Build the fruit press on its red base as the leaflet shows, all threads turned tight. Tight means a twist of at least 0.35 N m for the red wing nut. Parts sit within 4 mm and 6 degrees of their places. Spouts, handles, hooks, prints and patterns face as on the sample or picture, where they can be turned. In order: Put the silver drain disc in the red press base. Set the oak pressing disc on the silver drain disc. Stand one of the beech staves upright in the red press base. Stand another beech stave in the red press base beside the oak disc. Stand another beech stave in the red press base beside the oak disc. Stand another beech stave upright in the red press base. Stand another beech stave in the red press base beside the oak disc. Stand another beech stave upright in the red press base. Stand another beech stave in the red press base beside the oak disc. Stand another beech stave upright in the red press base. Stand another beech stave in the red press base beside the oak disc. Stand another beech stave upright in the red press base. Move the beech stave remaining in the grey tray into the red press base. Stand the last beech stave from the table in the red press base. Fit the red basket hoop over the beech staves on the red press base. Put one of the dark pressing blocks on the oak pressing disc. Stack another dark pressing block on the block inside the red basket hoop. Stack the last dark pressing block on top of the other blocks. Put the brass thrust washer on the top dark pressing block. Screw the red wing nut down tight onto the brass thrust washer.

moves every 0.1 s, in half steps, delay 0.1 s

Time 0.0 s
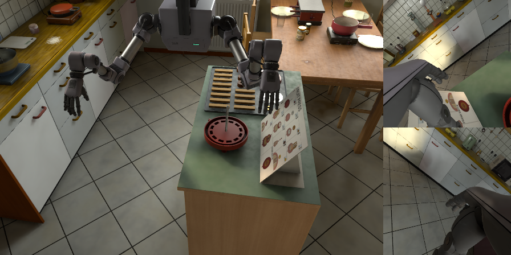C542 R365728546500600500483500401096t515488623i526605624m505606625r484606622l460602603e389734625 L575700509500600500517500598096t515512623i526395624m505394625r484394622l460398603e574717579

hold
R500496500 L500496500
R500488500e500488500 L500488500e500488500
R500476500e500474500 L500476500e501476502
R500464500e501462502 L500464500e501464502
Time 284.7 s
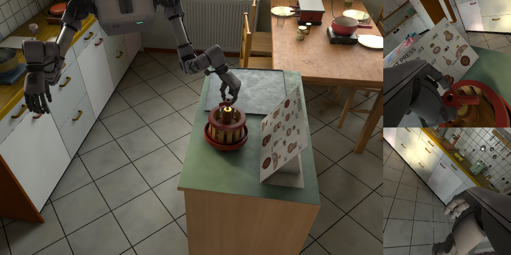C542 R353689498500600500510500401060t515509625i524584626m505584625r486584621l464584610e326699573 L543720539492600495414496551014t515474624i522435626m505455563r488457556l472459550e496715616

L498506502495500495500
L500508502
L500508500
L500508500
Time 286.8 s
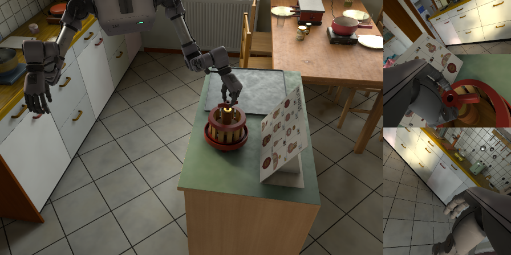C542 R353689498500600500510500401060t515509625i524584626m505584625r486584621l464584610e326699573 L543723539494600494437501578014t516475624i522435626m505455563r488457556l472459550e503716625

hold
hold
hold
L481498496511502507500t501489498i499510497
L461494495522502511500t500499500i500501500
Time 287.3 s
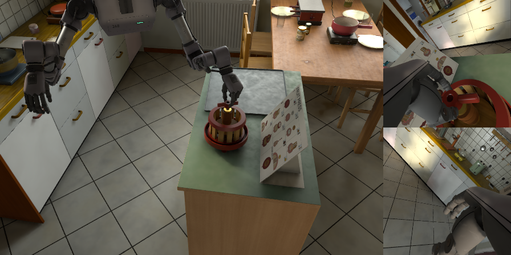C542 R353689498500600500510500401060t515509625i524584626m505584625r486584621l464584610e326699573 L543723539494600495443501582014t516475624i522436626m505455563r488457556l472459550e506715627

L437492512528500515500t501502500i500501500
L430492537530500514500t501505500
L463490561528500515500t501504500i500499499m500500501
L501492574528500515500t500505500i500496499m500501504r500501503l500501503
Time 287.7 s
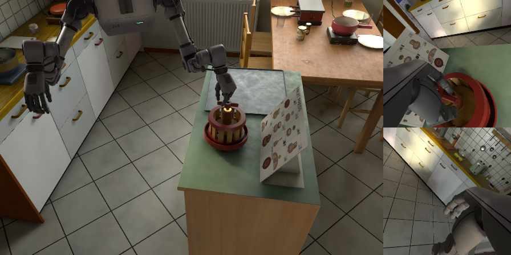C542 R353689498500600500510500401060t515509625i524584626m505584625r486584621l464584610e326699573 L532722542485598512444482581015t515475624i522433626m505455563r488457556l472459550e499715618

L544496565519500510500t500507500i501492499m500501506r500502505l500501504
L571498537t500509501i501488500m500500506r500503507l500501504
L580500496t500511501i502485500m500500506r500502506l500501504
L569502457t500511500i502483499m500500505r500501505l500501504
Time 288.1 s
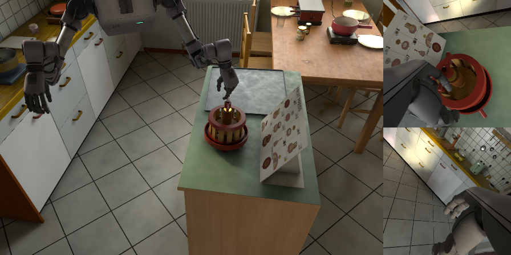C542 R353689498500600500510500401060t515509625i524584626m505584625r486584621l464584610e325699573 L539720555479595525446468578025t516482624i523426625m505456569r488459561l472460554e513711626

L533500427t500507500i502485499l500501504
L496500418i501489499m500500502l500501503
L450502436i500498500
L423502467i500502501
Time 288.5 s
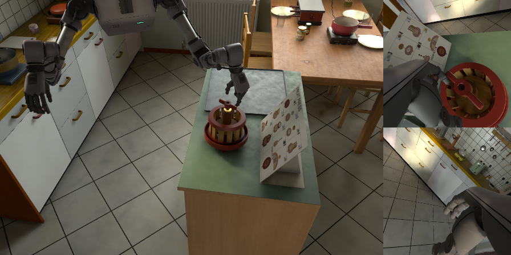C542 R353689498500600500510500401060t515509625i524584626m505584625r486584621l464584610e326699573 L546721543478594525446467577044t515492625i525409625m505457573r489460566l473462559e513706613

L419504512i500504501
L438504548i500505501
L473502576i500506501
L514502581i499507501
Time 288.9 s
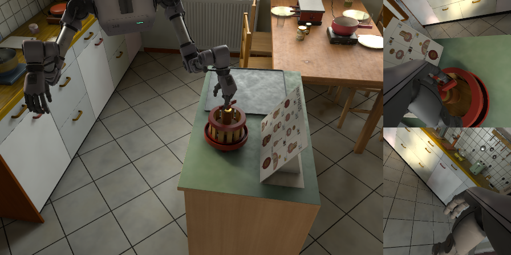C542 R353689498500600500510500401060t515509625i524584626m505584625r486584621l464584610e326699573 L532721543479595524446468578044t515492625i525409625m505456574r489460566l473462559e500711612

L554502560i499507500
L578502528i500505500
L580500482
L561500444
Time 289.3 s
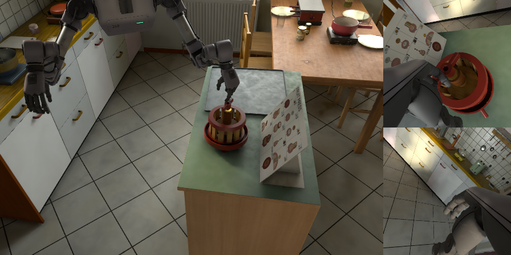C542 R353689498500600500510500401060t515509625i524584626m505584625r486584621l464584610e325699573 L540722555479595525446468578040t515492625i524418626m505456574r489460566l473462559e513711627

L522500421i500498500
L480500422i500497500
L441502445i500496500
L419502478
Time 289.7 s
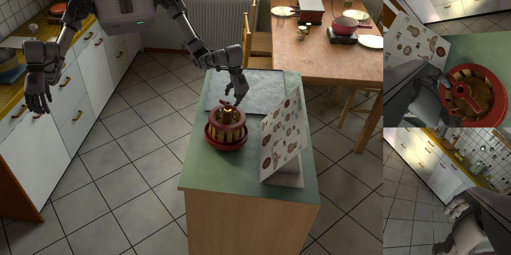C542 R353689498500600500510500401060t515509625i524584626m505584625r486584621l464584610e326699573 L546722542478594525446467577039t515492625i524419626m505456574r489460566l473462559e512706613

L422502524i500496500
L445504559i500498499
L486504578
L526502575i500502500
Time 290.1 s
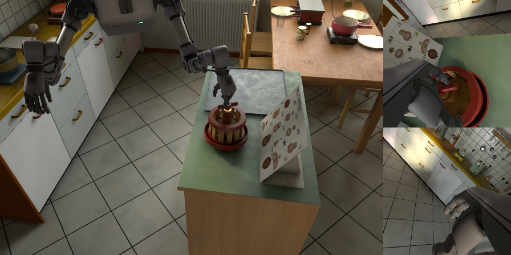C542 R353689498500600500510500401060t515509625i524584626m505584625r486584621l464584610e326699573 L531722545479595524446468578042t515492625i524413626m505456574r489460566l473462559e500712614

L563500551i500503500
L585500516
L579500470
L554500435
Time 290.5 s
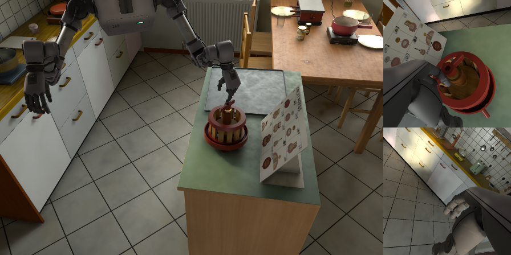C542 R353689498500600500510500401060t515509625i524584626m505584625r486584621l464584610e326699573 L541723555479595525446467578041t515492625i524416625m505456574r489460566l473462559e514711627

L506502419
L466502424
L432502456
L419502494i500498501
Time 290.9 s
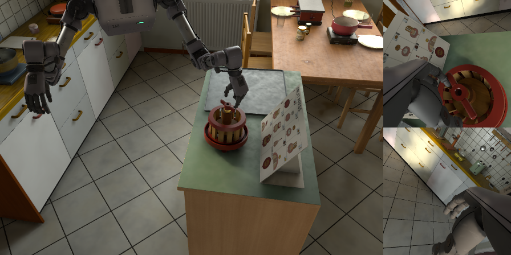C542 R353689498500600500510500401060t515509625i524584626m505584625r486584621l464584610e326699573 L545723541478594525446467577041t515492625i524417625m505456574r489460566l473462559e510706612

L428504537
L454502566
L500502579500498502500i500502500
L537502572500494502500i500504500
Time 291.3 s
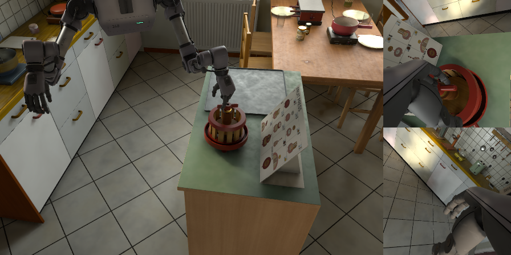C542 R353689498500600500510500401060t515509625i524584626m505584625r486584621l464584610e326699573 L531723546479595524446468578042t515492625i524412626m505456574r489460566l473462559e500713615

L567502538502482500500
L578502498502472500500i500502500
L561500452500468502500
L533500427500466500500i500499500
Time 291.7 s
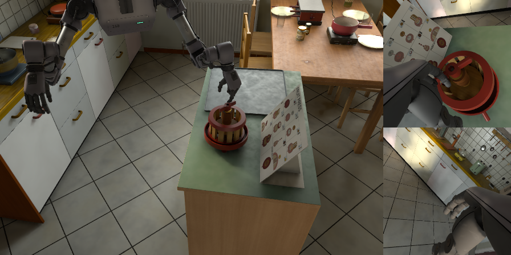C542 R353689498500600500510500401060t515509625i524584626m505584625r486584621l464584610e326699573 L542724554476595522437468571040t515492625i524417626m505456574r489460566l473462559e513711626

L503500425500466500500
L483500444500470498500i500497500
L482502470500482498500
Li500498499
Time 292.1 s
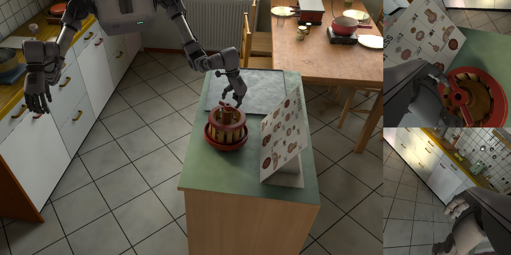C542 R353689498500600500510500401060t515509625i524584626m505584625r486584621l464584610e326699573 L544724540471594516422467554040t515492625i524417626m505456574r489460566l473462559e506707610

hold
hold
hold
Li500500501
L498500500495506495500
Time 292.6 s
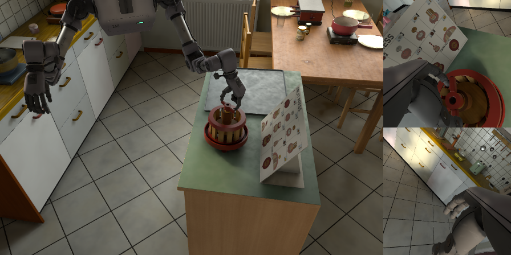C542 R353689498500600500510500401060t515509625i524584626m505584625r486584621l464584610e326699573 L543724539471594515421467552041t515492625i524415625m505456574r489460566l473462559e505707609

L496504500486520486500
L494508503477536481500i500501500
L494510503473550481500
L496510502474560485500
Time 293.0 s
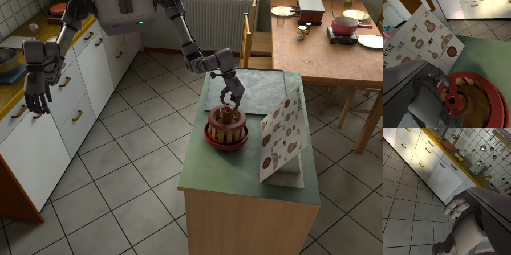C542 R353689498500600500510500401060t515509625i524584626m505584625r486584621l464584610e326699573 L543725539481598510427479565041t515492625i524415626m505456574r489460566l473462559e503711615

L496512502472570487500t500496500i500505500
L498508502475574493500t500487499i499513499m500500497r500500497l500500498
L500504500486574500500t500480498i498520497
L500500496496576502500t500485498i499515498m500500497r500500497l500500497
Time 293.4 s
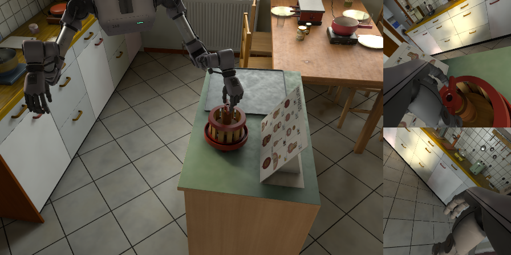C542 R353689498500600500510500401060t515509625i524584626m505584625r486584621l464584610e326699573 L543727539492600497466500594036t516488625i524419626m505456573r489460565l473462559e512713632

L500500496500576502500t500490498i499511498m500500497r500500497
L502500498500576502500t500496500i500505500m500500497l500500498
L500500496500576502500t500499500i500502500m500500497r500500497l500500498
L500500496498576498500m500500497r500499497l500500498
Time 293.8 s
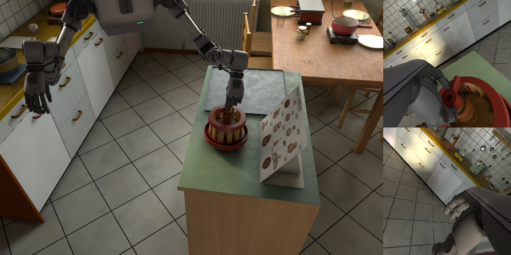C542 R353689498500600500510500401060t515509625i524584626m505584625r486584621l464584610e326699573 L543727538491600501521501598016t515475623i522432624m505456569r489460561l473462556e524706631

L498500498495576495500t499500500i500501500r500499498l500499498
L496500500487576490500t499500500i500500501m500499500r500499500l500499499
L495500505478576485500t498501501i500500501m500500502r500500502l500500501
L495500507468576484500t497501500i500499500m500500503r500500503
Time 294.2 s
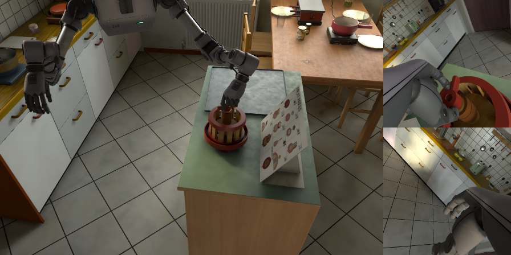C542 R353689498500600500510500401060t515509625i524584626m505584625r486584621l464584610e326699573 L542727538495600500569503572018t517477624i522431625m505456566r488459559l473461554e526700621

L497502508460576487500m500501503r500501503l500501502
L499502510467574492500r500501503l500500502
L500500500510482503500t495512500i501488500m500500502l500500502
hold
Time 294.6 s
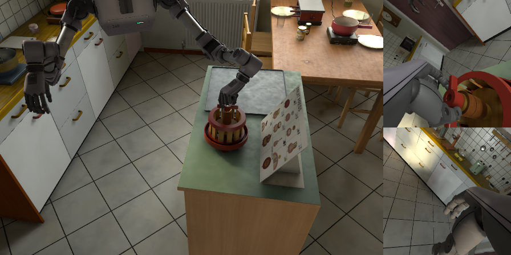C542 R353689498500600500510500401060t515509625i524584626m505584625r486584621l464584610e326699573 L542727537499597476596508526020t522478624i523429625m505457570r489460562l473462556e528698620

Lt496498500i500501500r500500501
Lt499504500i501496500m500500501l500500501
hold
Lt499503500i500497500m500500503r500500502l500501502
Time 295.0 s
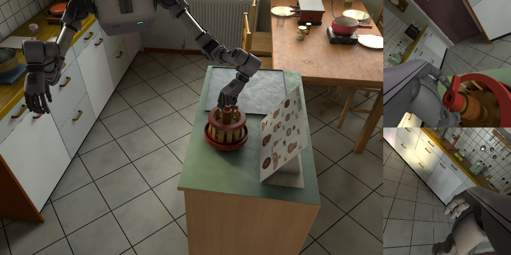C542 R353689498500600500510500401060t515509625i524584626m505584625r486584621l464584610e326699573 L542727538500599486589506545028t516483624i523424626m505456571r489460564l473462557e527699621

L500502500498506498500t499503500i500498500
L498504502492516497500t500503500i500497500r500500502
L499506504487522496500
L500504504487524496500
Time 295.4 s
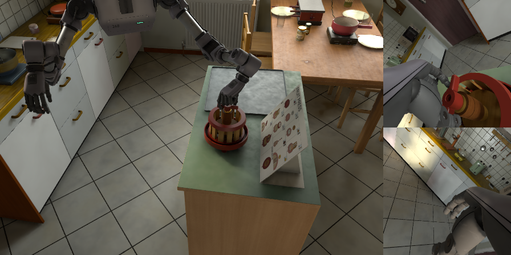C542 R353689498500600500510500401060t515509625i524584626m505584625r486584621l464584610e326699573 L542727538501599483591506540037t515489624i524418626m505457574r489460566l473463559e527699621

L500502502488524498500
L500502502488524498500
L500502504490524499500
L500502504492524499500
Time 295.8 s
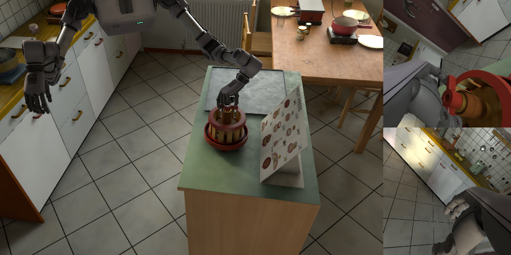C542 R353689498500600500510500401060t515509625i524584626m505584625r486584621l464584610e326699573 L542728538499596474597507523040t516491624i524415626m505456574r489460566l473463559e528698621

L501504506496524499500t497500500i500501500
L500500502500498500500t495500500i500502500
hold
Lt493499500
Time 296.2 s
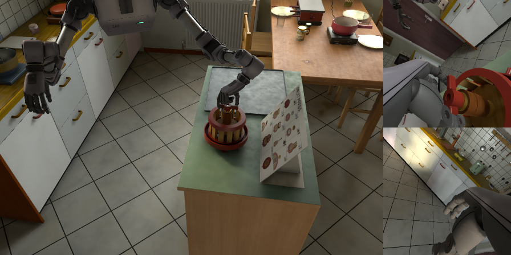C542 R353689498500600500510500401060t515509625i524584626m505584625r486584621l464584610e326699573 L542727537497595470599508515042t520492624i524414625m505456574r489460566l473463559e528697620

Lt494499500
Li500503500
Lt493502499i500500501
L500500500500494500500t493506499i500496500
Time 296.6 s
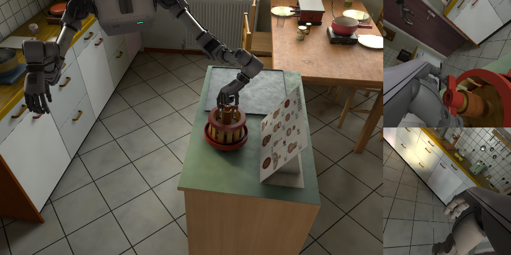C542 R353689498500600500510500401060t515509625i524584626m505584625r486584621l464584610e326699573 L542727537498596471598508518041t517492625i524415625m505456574r489460566l473463559e528698621

L500498500500480500500t493511499i501491500
L500492500500470500500t493516499i501486500
L498484500500466500500t498517498i502486500
L500468500500470500500t504511499i501490499
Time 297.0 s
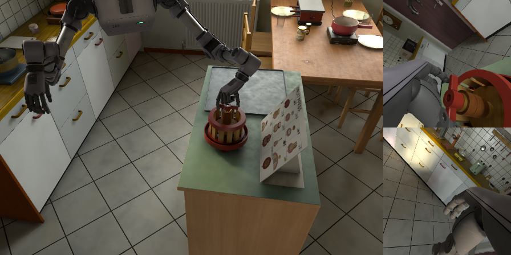C542 R353689498500600500510500401060t515509625i524584626m505584625r486584621l464584610e326699573 L542726537502596471594508534061t510506624i525402626m505456574r489460566l473463559e529699625

L500452500498476500500
L498450502498470500500t504501500
L495460507500460500500
L492468513500450500500
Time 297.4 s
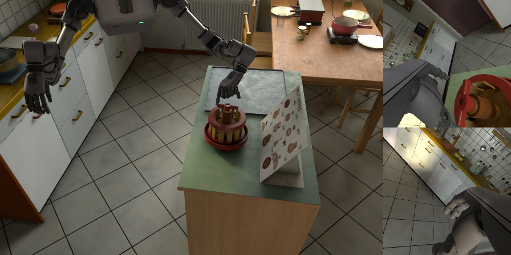C542 R353689498500600500510500401060t515509625i524584626m505584625r486584621l464584610e326699573 L542717538509596472583508555072t514513623i526396625m505456574r489460566l473463559e532699631

L488470518500444500500
L485474526500442500500
L484478532498442500500
L482484536498442500500
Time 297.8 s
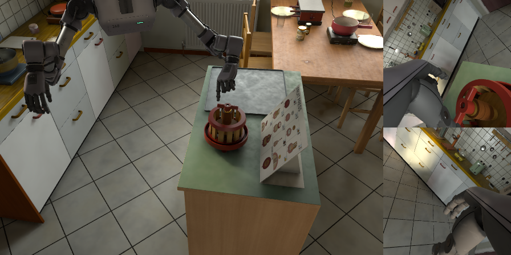C542 R353689498500600500510500401060t515509625i524584626m505584625r486584621l464584610e326699573 L540711543520596478555507583072t514513623i526395625m505456574r489460566l473463559e531701641

L483488538500442500500
L483492540500442500500
L483494542500442500500
L483498544502440502500
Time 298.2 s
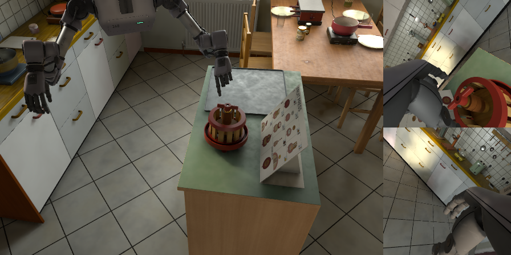C542 R353689498500600500510500401060t515509625i524584626m505584625r486584621l464584610e326699573 L537708551527595487516509598072t514513623i526395625m505456574r489460566l473463559e523709647

L483500544502440502500
L484502546502440500500
L482502549502440500500
L482500547504444500500
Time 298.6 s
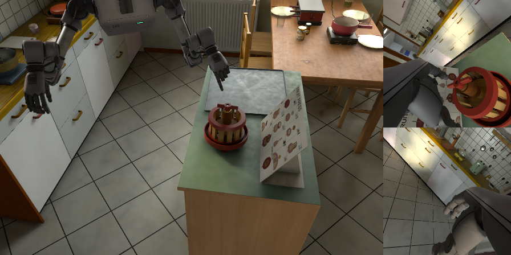C542 R353689498500600500510500401060t515509625i524584626m505584625r486584621l464584610e326699573 L533708562529596499473509596072t514513623i526395625m505456574r489460566l473463559e501720640

L482496547504446500500
L483494540504454500500
L488494530504466500500
L494498515504480500500
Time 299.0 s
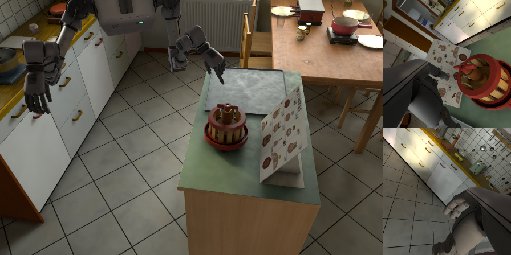C542 R353689498500600500510500401060t515509625i524584626m505584625r486584621l464584610e326699573 L530707571527596510440509580072t514513623i526395625m505456574r489460566l473463559e479723631

hold
hold
hold
hold
hold
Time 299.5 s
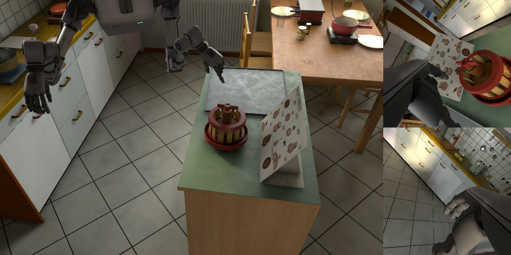C542 R353689498500600500510500401060t515509625i524584626m505584625r486584621l464584610e326699573 L529706573527595513436508576072t514513623i526395625m505456574r489460566l473463559e475723629

L498500498
hold
L500500498
hold
hold
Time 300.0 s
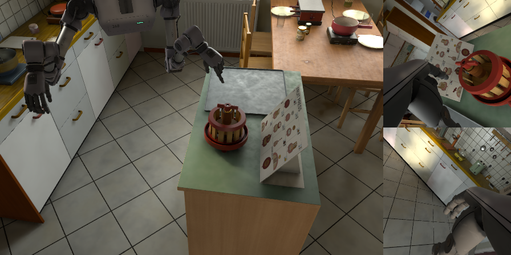C542 R353689498500600500510500401060t515509625i524584626m505584625r486584621l464584610e326699573 L529707572527595513436508576072t514513623i526395625m505456574r489460566l473463559e474723628

hold
hold
hold
hold
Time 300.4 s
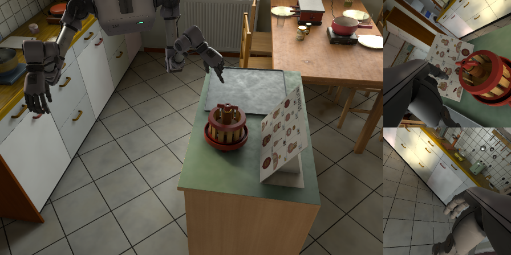C542 R353689498500600500510500401060t515509625i524584626m505584625r486584621l464584610e326699573 L529707572527595513436508576072t514513623i526395625m505456574r489460566l473463559e474723628

hold
hold
hold
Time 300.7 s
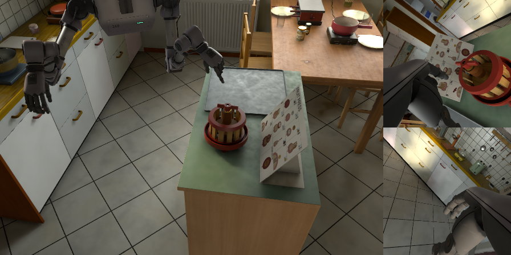C542 R353689498500600500510500401060t515509625i524584626m505584625r486584621l464584610e326699573 L529707572527595513436508576072t514513623i526395625m505456574r489460566l473463559e474723628

hold
hold
hold
hold
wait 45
done
